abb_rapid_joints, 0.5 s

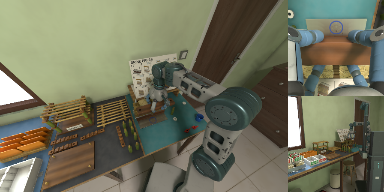R joints 6 -65 9 92 -1 79 -31, 415 296 213, 0 0 -100, -1 100 0, 69, tips 0 -43 156, 43 0 157, 0 45 157, -45 0 157. Torso joints 595. Base. Head 25 45. Camera 14 197 707, 64 30 -71, 42 -91 0
MoveAbsJ [6.0,-64.6,9.4,92.0,-0.8,78.5,-31.3], vmax, fine, tool0;
g_MoveTo 69.1;
Set_thumb [0.0,-43.0,156.3];
Set_index [43.0,0.0,156.9];
Set_middle [0.0,45.1,157.0];
Set_ring [-45.0,0.0,156.9];
Set_torso [594.9];
Set_base [0.0,0.0,0.0];
Set_head [25.1,44.9];

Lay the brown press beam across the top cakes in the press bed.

MoveAbsJ [-6.6,-47.1,22.0,62.3,0.7,95.7,-37.5], vmax, fine, tool0;
g_MoveTo 54.7;
Set_thumb [0.0,-19.9,148.3];
Set_index [6.4,0.0,141.6];
Set_middle [0.0,7.4,141.4];
Set_ring [-7.3,0.0,141.3];
